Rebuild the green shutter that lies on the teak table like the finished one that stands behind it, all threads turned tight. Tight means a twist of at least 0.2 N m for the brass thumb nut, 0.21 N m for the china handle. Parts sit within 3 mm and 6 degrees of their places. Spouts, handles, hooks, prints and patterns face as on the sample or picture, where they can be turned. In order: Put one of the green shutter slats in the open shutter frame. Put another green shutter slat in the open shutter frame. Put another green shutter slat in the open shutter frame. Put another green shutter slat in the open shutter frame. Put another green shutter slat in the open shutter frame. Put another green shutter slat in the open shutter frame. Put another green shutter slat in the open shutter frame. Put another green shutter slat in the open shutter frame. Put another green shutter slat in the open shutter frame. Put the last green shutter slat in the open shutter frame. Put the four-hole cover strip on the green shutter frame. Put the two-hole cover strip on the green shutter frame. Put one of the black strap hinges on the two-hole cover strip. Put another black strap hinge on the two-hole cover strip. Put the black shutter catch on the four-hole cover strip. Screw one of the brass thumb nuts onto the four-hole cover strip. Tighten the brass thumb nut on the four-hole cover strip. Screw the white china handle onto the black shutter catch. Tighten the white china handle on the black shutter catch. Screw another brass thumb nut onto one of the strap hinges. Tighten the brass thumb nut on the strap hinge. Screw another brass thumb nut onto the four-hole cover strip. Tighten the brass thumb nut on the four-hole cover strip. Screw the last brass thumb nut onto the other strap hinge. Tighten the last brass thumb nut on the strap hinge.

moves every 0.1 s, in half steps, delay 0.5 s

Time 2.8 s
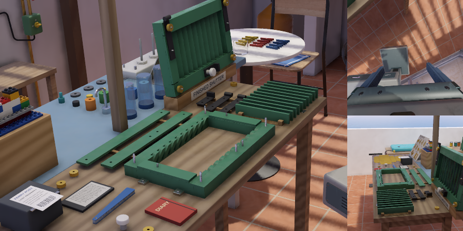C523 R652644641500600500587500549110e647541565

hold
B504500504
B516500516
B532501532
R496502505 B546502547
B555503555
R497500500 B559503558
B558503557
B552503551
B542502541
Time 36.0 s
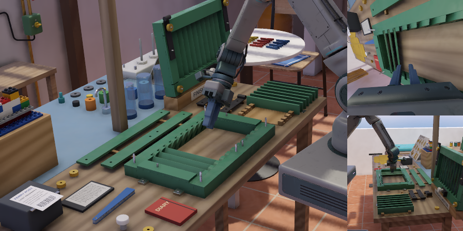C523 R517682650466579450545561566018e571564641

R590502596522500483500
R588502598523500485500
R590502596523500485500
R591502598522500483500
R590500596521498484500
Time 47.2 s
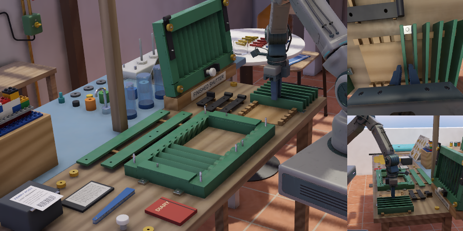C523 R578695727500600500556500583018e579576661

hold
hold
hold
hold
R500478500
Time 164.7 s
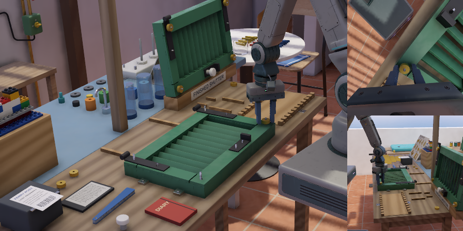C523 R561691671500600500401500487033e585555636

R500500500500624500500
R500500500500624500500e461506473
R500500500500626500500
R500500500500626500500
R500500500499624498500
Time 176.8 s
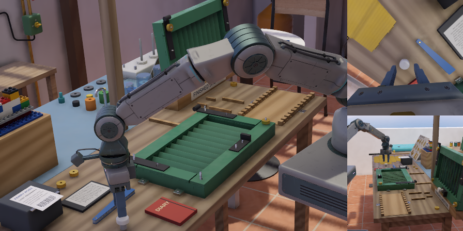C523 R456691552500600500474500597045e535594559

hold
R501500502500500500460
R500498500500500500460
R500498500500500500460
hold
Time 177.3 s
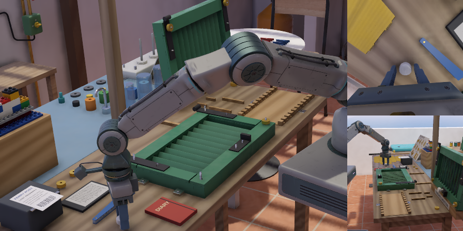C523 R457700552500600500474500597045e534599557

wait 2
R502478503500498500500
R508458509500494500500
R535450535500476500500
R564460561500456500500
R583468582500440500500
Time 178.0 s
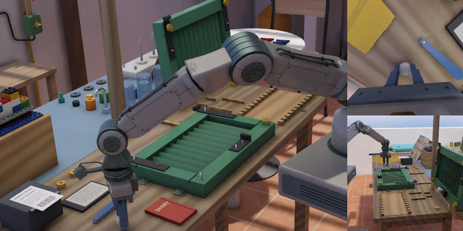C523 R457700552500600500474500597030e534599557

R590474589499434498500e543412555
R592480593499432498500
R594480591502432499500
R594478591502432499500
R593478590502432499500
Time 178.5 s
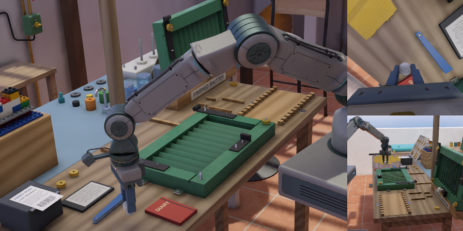C523 R463691558500600500458500591030e539587561

R591480591500432500500
R592480593499432498500e557452565
R592478593499432498500
R593480590502432499500
R591480591502432499500
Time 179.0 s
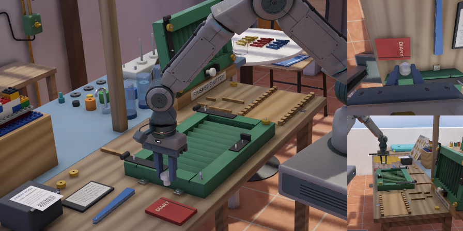C523 R487685582500600500414500551030e551566578

R591480591502432499500
R589480588500434500500
R583482582500438500500
R565486562499452498500
R542490542501468497500
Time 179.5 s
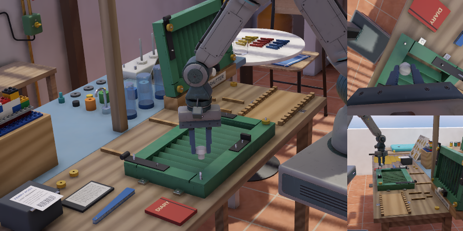C523 R510680606500600499400500493030e566553596

R520494520502484499500
R507498507
hold
hold
hold
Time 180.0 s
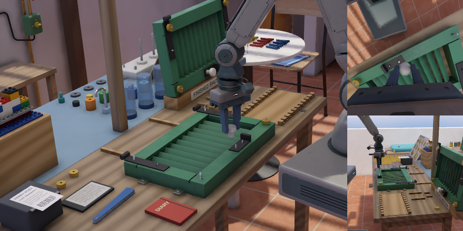C523 R532675627500600499419499442030e582547607

hold
R500516500
R501530502
R499538503
R498536501e466514510
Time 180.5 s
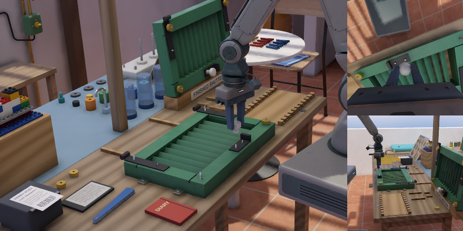C523 R534675630501600500423500436030e584546607

R500530500e471512507
R500522500e480510506
R502520499e483508507
R500518500e484508505
R500514500e489506505
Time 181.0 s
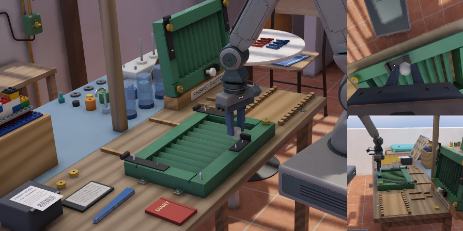C523 R534681630501600500423500436030e580548609

Re497502502
hold
hold
R499502503500548500500
R501502502500598500500
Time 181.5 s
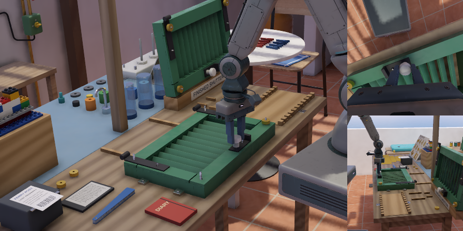C523 R534686630501600500423500436030e574551611

R501502502500624500500e485502467
R501502502500628500500
R501502502500628500500
R501502502500626500500
R500502500500626500500e483506463
R500500500500628500500
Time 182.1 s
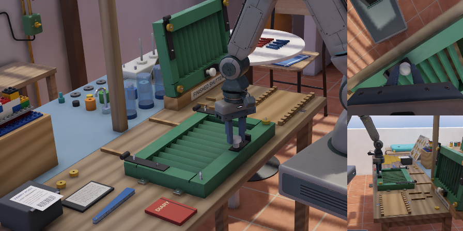C523 R534686630501600500407500464030e573551610

R500500500500628500500
R500500500500628500500
R500500500502626499500e476512456
R500500500502624499500
R500500500500624500500e475516452
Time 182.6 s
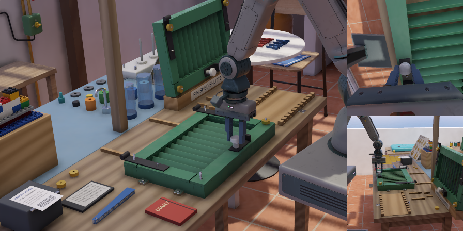C523 R534686630500600500427500568030e569552601

R500500500500624500500
R499500498502626499500
R499500498500626500500
R499500498500624500500e472530447
R500500500500624500500
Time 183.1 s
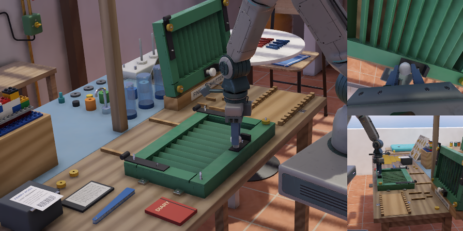C523 R534686630500600500531500595030e564554591

R498500501500626500500
R498500501500626500500e471540449
R498500501500624500500
R498500501500624500500
R498498501500626500500e471546457
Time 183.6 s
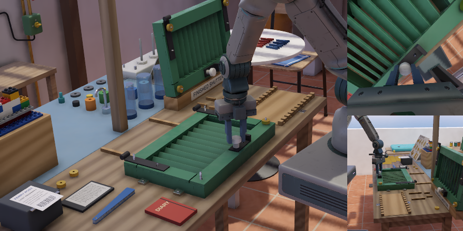C523 R534686630500600501599500513030e558560579

R498498501500618500500
R498498501500576500500
R498498501500522500510
R498498501500456500509
R501500502499404498500e516468532
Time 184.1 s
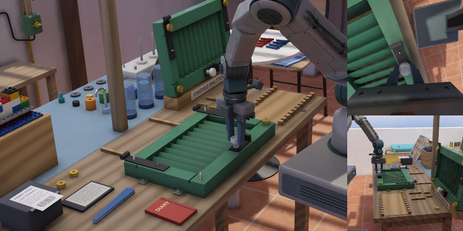C523 R534686630500600501555500417030e551570566

R504500502499378498500
R503500501500374500500e524460544
R500500500498374501500
R500500500500374500500
R500500500500374500500e528466546
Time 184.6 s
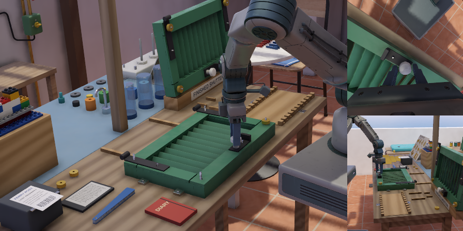C523 R534686630500600501515501401039e549574562

R502500499500374500500
R500500500500376500500
R498498501500376500500
R500498500500376500500e523480542
R500500500500374500500
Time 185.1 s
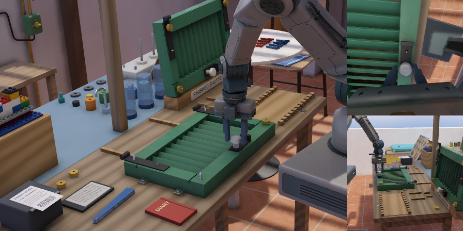C523 R534686630501600501595500469039e555563574

R500500500500374500500
R500498500500376500500
R502498499500376500500e517488537
R502500499500376500500
R500500500500376500500
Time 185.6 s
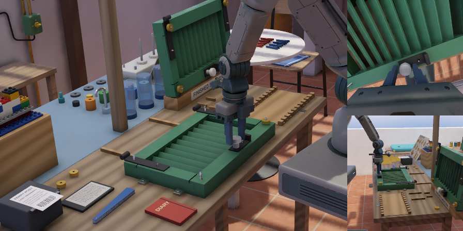C523 R534686630500600501569499572039e562556586

R501500502500376500500
R500500500500374500500
R500500500500374500500e513498527
R500500500500376500500
R502500499500376500500
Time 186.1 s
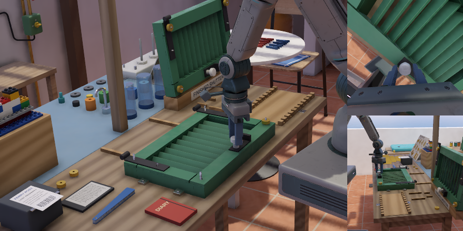C523 R534686630500600500465500594039e567552597

R500500500500376500500
R501500502500384500500
R500500500500424500500
hold
hold
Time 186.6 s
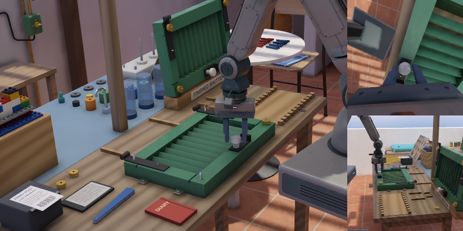C523 R534687630500600500400500509039e571551606

hold
R501500502500546500461
R500500500500592500500e490500473
R499500498500614500500
R499500498500616500500
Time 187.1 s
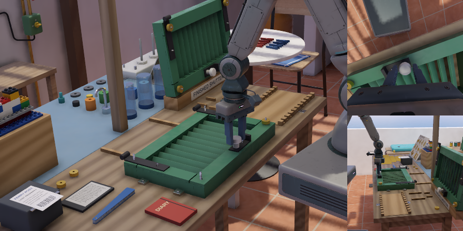C523 R534687630501600500424500435039e574551612

R501500502500616500500
R500500500500616500500e485504467
R500500500500616500500
R500500500500614500500
R500500500500614500500
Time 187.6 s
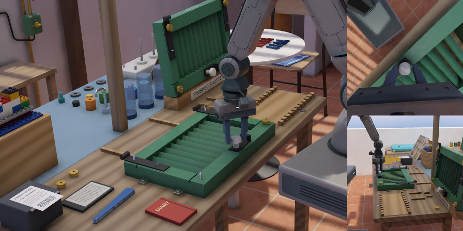C523 R534687630500600499402500482039e572551608

R500500500502616499500e480508463
R500500500502616499500
R500500500500616500500e480512458
R500500500500614500500
R500500500502614499500
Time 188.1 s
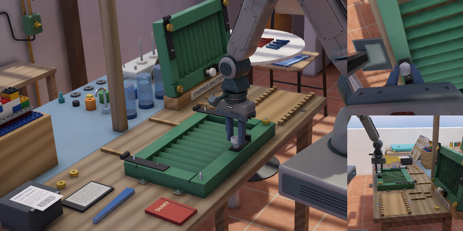C523 R534687630500600500435500576030e569552600

R500500500500616500500
R500500500500616500500e476520456
R500500500500616500500
R500500500500614500500
R500500500500614500500e475528452
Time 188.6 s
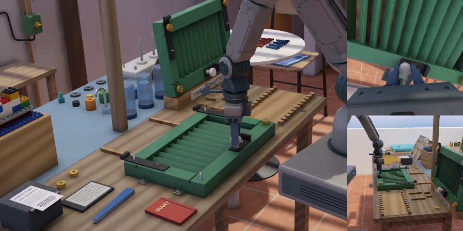C523 R534687630500600500532500595030e564555591

R500500500500616500500
R499500498500616500500
R500500500500616500500e474536453
R500500500500616500500
R500500500500616500500
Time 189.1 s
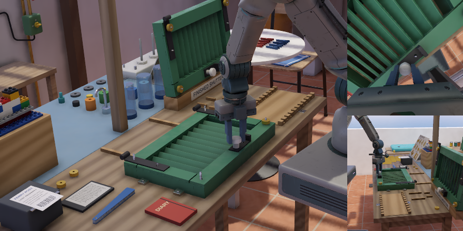C523 R534687630500600500598500521030e558559580

R500500500500616500500e476542460
R500500500500608500500
R500500500500568500500
R500500500500518500510
R500500500500456500509
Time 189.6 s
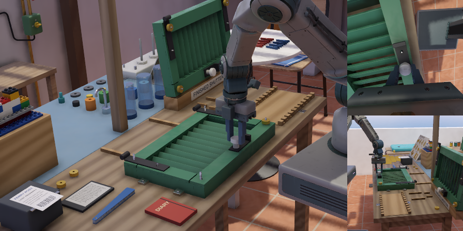C523 R534686630500600501567500426030e552568568

R500500500499406498500e514470529
R501500502499380498500
R501500502500374500500e524460544
R500500500498374501500
R502500499500374500500e526464547
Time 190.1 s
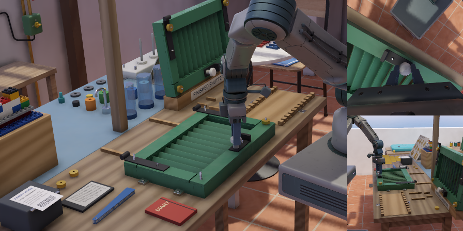C523 R534686630500600501504501400035e548575561

R500498500500374500500
R500498500500376500500
R501500502500376500500e525472548
R501500502500374500500
R500500500500374500500
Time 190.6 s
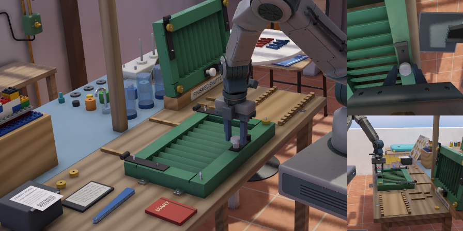C523 R534687630501600500586500448039e553566571

R500498500500376500500e521482543
R500500500500376500500
R499500498500374500500
R500500500500374500500
R501498502500376500500e518492534
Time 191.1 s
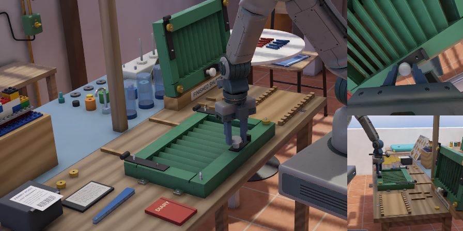C523 R534687630500600501584499555039e560558584

R500500500500376500500
R500500500500376500500
R500500500500376500500
R500498500500376500500
R500500500500374500500e513498527
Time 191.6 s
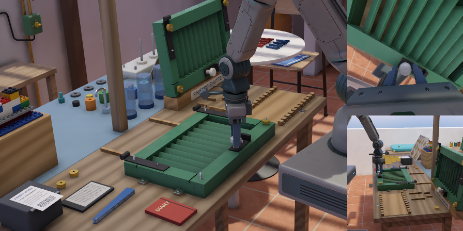C523 R534687630500600500486500599039e566553596

R500500500500374500500
R500500500500376500500
R500498500500384500500
R501500502500426500500
R500500500500470500500
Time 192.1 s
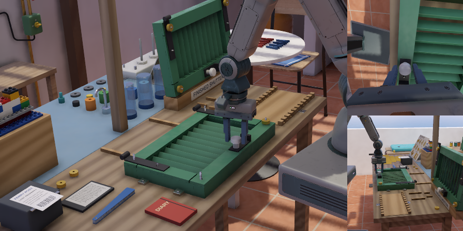C523 R534687630500600500405500531039e570551605

hold
hold
R502500499500548500461
R502500499500594500500
R502500499500616500500
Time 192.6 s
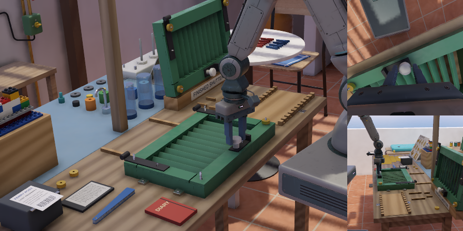C523 R534687630500600500422500437039e574551611

R502500499500616500500
R502500499500616500500e484502468
R499500498500616500500
R499500498500616500500
R499500498500616500500
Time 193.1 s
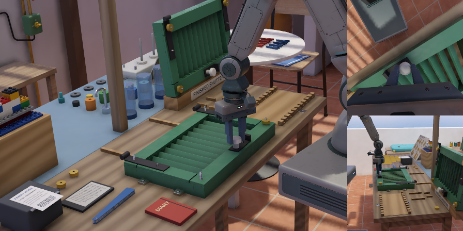C523 R534687630500600500407500462030e573551610

R499500498500616500500e484508465
R499500498500616500500
R499500498500616500500
R499500498500616500500
R499500498500616500500e478514459
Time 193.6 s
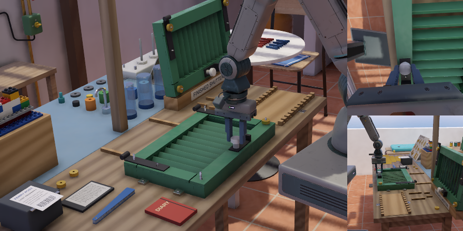C523 R534687630500600500421500561030e569552602

R499500498500614500500
R500500500500614500500
R500500500500616500500e476520456
R500500500500616500500
R500502500500616500500
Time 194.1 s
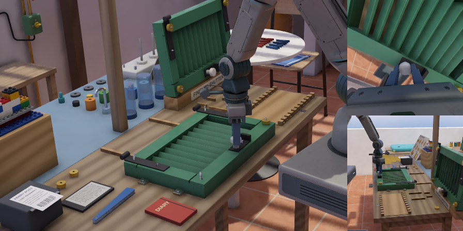C523 R534687630500600500512500599030e565554594

R500502500500616500500e475528454
R501502502500616500500
R501502502500616500500
R501502502500614500500e475536454
R501502502500614500500
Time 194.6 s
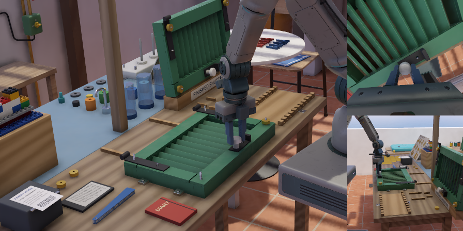C523 R534687630500600500592500540030e560558583

R501502502500616500500
R503502501500616500500e474542457
R503502501500608500500
R503500501499570498500
R503500501499520498510
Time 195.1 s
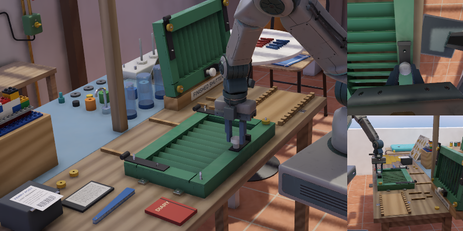C523 R534687630500600500581500441030e553566571

R503500501499454498509
R502500499499404498500e517470529
R500500500500380500500
R500500500500374500500
R500500500500374500500e524462547
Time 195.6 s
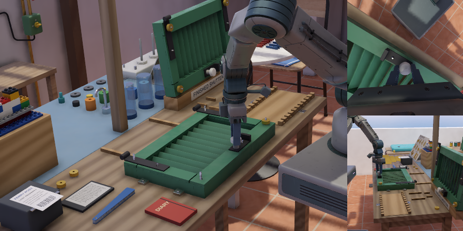C523 R534687630500600500503500400030e548575562

R500500500500374500500
R500500500500376500500
R501500502500376500500e525470548
R500500500500374500500
R499498498500374500500
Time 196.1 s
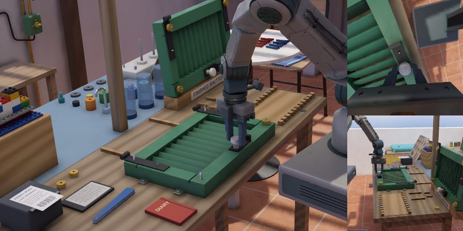C523 R534687630500600500572500430039e553567570

R500498500500376500500e523480542
R501500502500376500500
R500500500499374498500
R500498500500374500500
R500500500500376500500e519488536
